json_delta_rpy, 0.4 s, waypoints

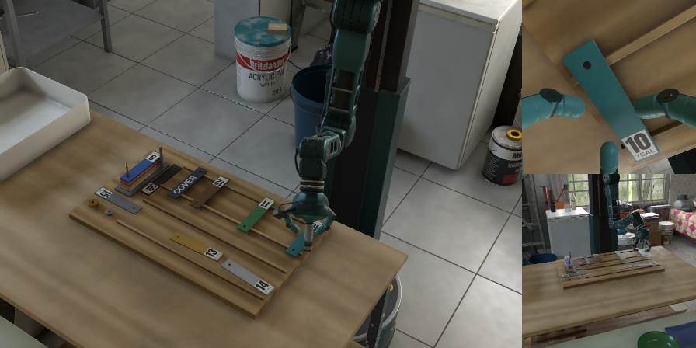R 433 61 40, -1 0 -100, -92 -40 1, 51, tips 0 -34 139, 30 17 139, -29 17 138. Base. Camera 1661 518 1326, -69 -34 -64, -46 89 3

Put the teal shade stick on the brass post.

{"arm": {"position": {"x": -0.1, "y": -0.3, "z": -13.3}, "rotation": {"roll": -0.1, "pitch": -0.4, "yaw": 0.5}, "thumb": {"thumb_x": 0.0, "thumb_y": 0.4, "thumb_z": -0.8}, "index": {"index_x": 0.1, "index_y": 0.3, "index_z": 0.1}, "middle": {"middle_x": 0.2, "middle_y": -0.2, "middle_z": -0.5}}}
